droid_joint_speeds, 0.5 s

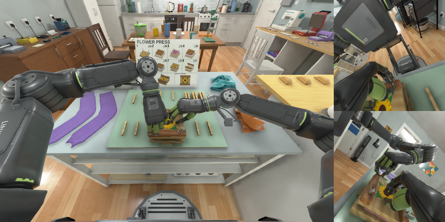R joints 78 53 -84 111 133 -38 -58, 407 -36 881, 1 50 -87, 2 87 50, 13, tips 15 33 125, 24 61 125, 6 60 125, -10 41 66, -21 40 59. L joints 97 24 -91 93 133 -95 -94, 358 56 892, 0 1 -100, 97 26 0, 14, tips 13 -32 125, 25 -61 125, 6 -61 126, -10 -41 66, -22 -39 59. Torso joints 287. Base. Head 0 46. Camera 102 0 1257, 70 0 -72, 0 -100 0

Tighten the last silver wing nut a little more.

[0.00, 0.00, 0.00, 0.00, 0.00, 0.00, 0.00, 0.80, 0.000, 0.000, 0.000, 0.000, 0.000, 0.000, 0.000, 0.000, 0.000, 0.000, 0.000, 0.000, 0.000, 0.000, 0.000, -0.01, -0.11, 0.00, -0.06, -0.04, -0.19, -0.26, 0.99, 0.002, -0.002, -0.001, -0.002, 0.003, 0.000, 0.000, 0.000, 0.000, 0.000, 0.000, 0.000, 0.000, 0.000, 0.000, 0.002, 0.000, 0.000, 0.000, 0.00, 0.00]
